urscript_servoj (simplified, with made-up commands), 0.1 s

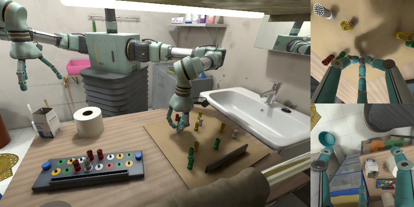R joints 105 25 -83 103 -117 124 127, 449 -81 202, 0 0 -100, 0 100 0, 142, tips 0 -82 147, 71 41 147, -71 41 147. L joints 83 96 -85 119 -124 107 34, 301 507 47, 0 0 -100, 70 72 0, 17, tips 0 16 147, 15 -8 147, -14 -8 147. Torso joints 257. Base. Camera 784 590 413, -81 -32 -48, -38 92 3
right: servoj([1.8371, 0.4418, -1.4454, 1.7988, -2.0380, 2.1696, 2.2106])
right: rq_move(0)
right: set_thumb([0.000, -0.082, 0.147])
right: set_index([0.071, 0.041, 0.147])
right: set_middle([-0.071, 0.041, 0.147])
left: servoj([1.4511, 1.6804, -1.4757, 2.0694, -2.1718, 1.8748, 0.5897])
left: rq_move(225)
left: set_thumb([0.000, 0.016, 0.147])
left: set_index([0.015, -0.008, 0.147])
left: set_middle([-0.014, -0.008, 0.147])
set_torso([0.257])
set_base([0.000, 0.000, 0.0000])

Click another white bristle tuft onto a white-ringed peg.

left: servoj([1.4492, 1.6806, -1.4792, 2.0695, -2.1708, 1.8677, 0.5935])
left: rq_move(255)
left: set_thumb([0.000, 0.011, 0.147])
left: set_index([0.011, -0.005, 0.147])
left: set_middle([-0.009, -0.006, 0.147])
